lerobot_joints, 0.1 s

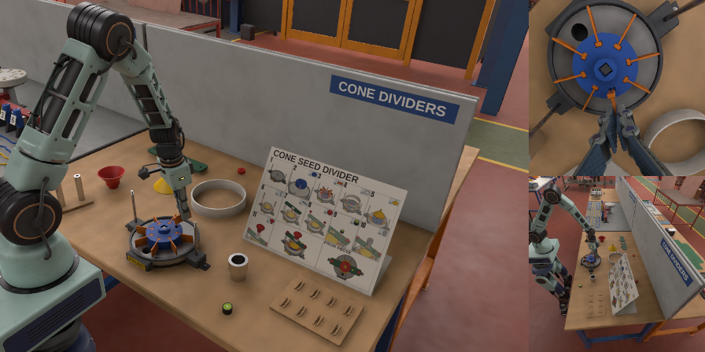R joints 9 31 16 122 -30 24 -125, 471 23 952, 13 -5 -99, 39 92 1, 2. Torso joints 449. Base. Camera -275 -724 1714, 72 46 -52, 56 -83 5
{"j1.pos": 8.8, "j2.pos": 30.6, "j3.pos": 16.3, "j4.pos": 121.7, "j5.pos": -30.0, "j6.pos": 24.0, "j7.pos": -125.3, "grip.pos": 1, "t1.pos": 448.5, "forward.pos": 0.0, "left.pos": 0.0, "turn_left.pos": 0.0}

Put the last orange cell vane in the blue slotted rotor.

{"j1.pos": 8.1, "j2.pos": 31.5, "j3.pos": 15.5, "j4.pos": 121.7, "j5.pos": -30.7, "j6.pos": 23.0, "j7.pos": -124.5, "grip.pos": 0, "t1.pos": 448.5, "forward.pos": 0.1, "left.pos": 0.0, "turn_left.pos": 0.0}
